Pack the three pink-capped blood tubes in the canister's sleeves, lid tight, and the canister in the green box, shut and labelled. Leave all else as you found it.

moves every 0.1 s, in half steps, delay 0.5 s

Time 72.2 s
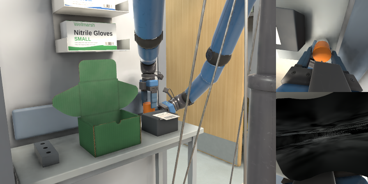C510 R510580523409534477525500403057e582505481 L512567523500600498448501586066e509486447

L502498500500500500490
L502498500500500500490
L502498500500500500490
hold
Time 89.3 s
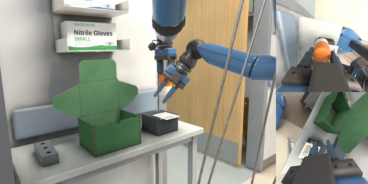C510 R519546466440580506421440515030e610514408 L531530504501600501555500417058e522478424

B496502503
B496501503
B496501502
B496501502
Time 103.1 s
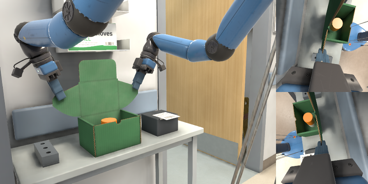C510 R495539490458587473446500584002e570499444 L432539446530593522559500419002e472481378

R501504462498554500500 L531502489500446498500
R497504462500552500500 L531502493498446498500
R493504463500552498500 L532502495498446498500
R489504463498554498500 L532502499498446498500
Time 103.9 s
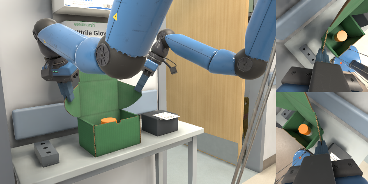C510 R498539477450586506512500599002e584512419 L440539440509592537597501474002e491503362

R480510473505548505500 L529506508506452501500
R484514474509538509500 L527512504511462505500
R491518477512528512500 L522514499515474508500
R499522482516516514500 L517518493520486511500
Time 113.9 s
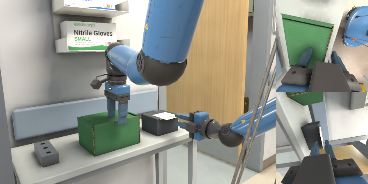C510 R537567467444500583500400499023e623513393 L479560445495600508556509418066e510507366

hold
R495500507500500500493 L502492500
R488500516 L502480500498498498460
R482498527 L495470507498498498460
R478498531498500500500 L486466516498500498460
R482500527 L475466534498500498460
R488502518500500500484 L463468550498500498460
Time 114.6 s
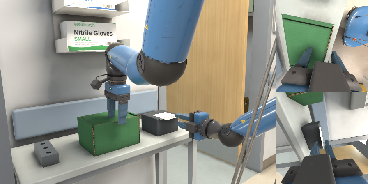C510 R537567467444500583500400499023e623513393 L479560445495600508556509418066e510507366

R493500509 L454474557495500497465
L453480555495500497500
R498500502 L466486543498500498500
L479492525
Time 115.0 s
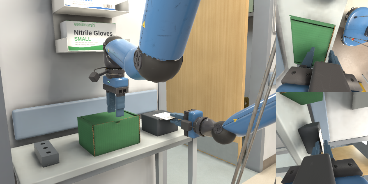C510 R533566473444500583500400500016e618514393 L477553447496600506557507418042e508505369

R498498502 L492496511500502500500
hold
L500500500500500500500
hold
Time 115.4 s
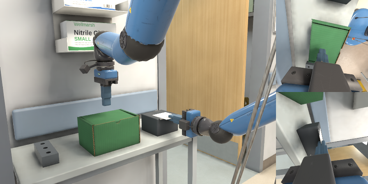C510 R532567474443500582500400500000e616514394 L469549458498600503557504418000e501494383

R498498502
R499486504
R497474505
R490464501
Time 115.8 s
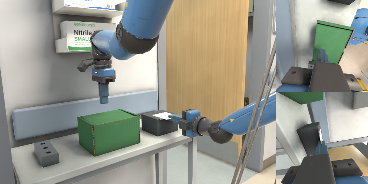C510 R531567474443500582500400500000e616514394 L466547462499600502556503417000e499490387

R483460494
R465458483498500500500
R445460472498500498500
R423464459497500496500
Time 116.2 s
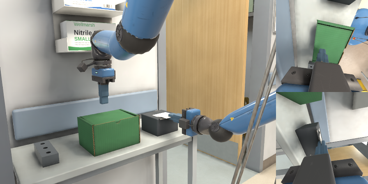C510 R531565475443500582500400500000e617514394 L466547462499600502557503418000e499490387

R406472451495500497500
R398478450493500495500
R396484450491500493500
R396490452486500488500
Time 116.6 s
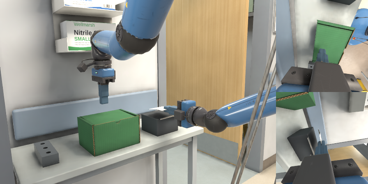C510 R525556473444501583500400501000e619513394 L466548462499600502557503418000e498490387

R397492456482500484500
R406492463478500485500
R419496469476500485500
R441500480478500487500
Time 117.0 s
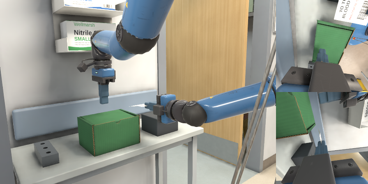C510 R504550462444506583497400505000e612515401 L466548462498600502557503418000e499490387

R460502488484500490500
R475506494489500494500
R483508496491498495500
R492506497
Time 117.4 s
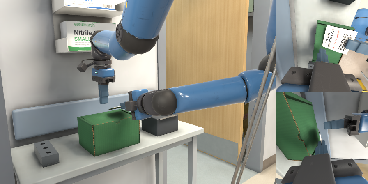C510 R485549454446521581488402517000e594515403 L466548462498600502557503418000e499490387

hold
hold
hold
R504506499 L500504500
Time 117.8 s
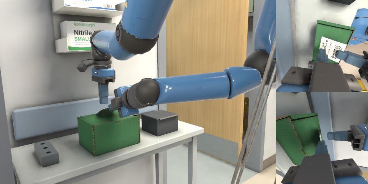C510 R474550451448536577480407530000e583514403 L466548462499600502557503418000e499490387

R506514497 L498508502500500502500
R504518497 L498516502
R502518500 L500524500
R500514500 L500528498
R500510500 L500528498
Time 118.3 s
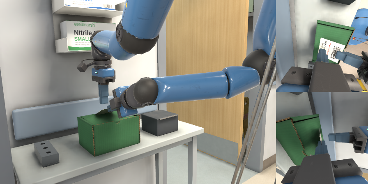C510 R473550451448538577479407531000e582513403 L466548462499600502557503418000e499490387

L500522500
L502518500
L502512500
L500508500
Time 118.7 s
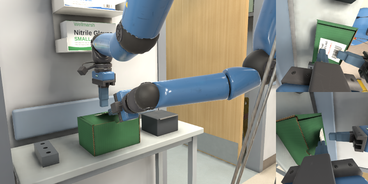C510 R474553450448538577479407531000e582513403 L466550462498600502557503418000e499490387

L500506500
L500506500
L500506500
L500506500
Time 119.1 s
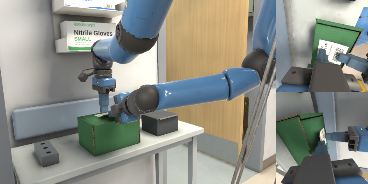C510 R474555450448538577479407531000e582513403 L466557462498600502557503418000e499490387

hold
hold
hold
L500508500
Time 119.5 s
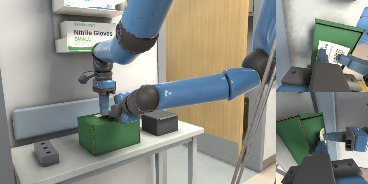C510 R474555450448538577479407531000e582513403 L466558462498600502557503418000e498490387

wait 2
R498498498500500500510
R498496498500498500509
hold
R499496496
R503492492500500500500
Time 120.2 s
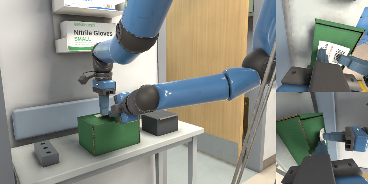C510 R474555450448537577479407531000e582513403 L466558462498600503557503418000e498489388

R508492485
R515490480 L500506500
R521486475500500500521
R529484476 L500498500
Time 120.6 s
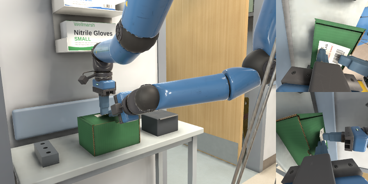C510 R474555450448537576479407531005e582513403 L466558462498600503556503418000e498489388

R538484482 L502492498
R546488497 L510488486
R550492511 L519490475
R552494521 L520498471
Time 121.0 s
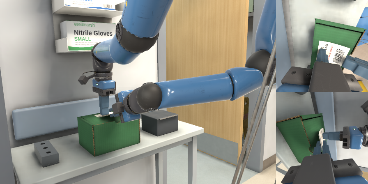C510 R476553447448537577479407531009e585514403 L466558462498600503556504418000e498489388

R548496523 L518504473
R535500521 L510510484
R523500517 L501510496
R512500510 L498508500
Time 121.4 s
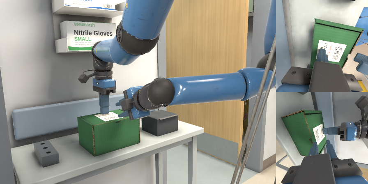C510 R482550443448538576479407531030e594515402 L466557461498600503557503418000e499491386

L500508500
hold
L500506500
hold
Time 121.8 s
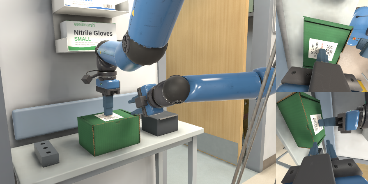C510 R494549448447538576479407531030e604516403 L470558455498600503556504418000e502497380

hold
hold
hold
hold
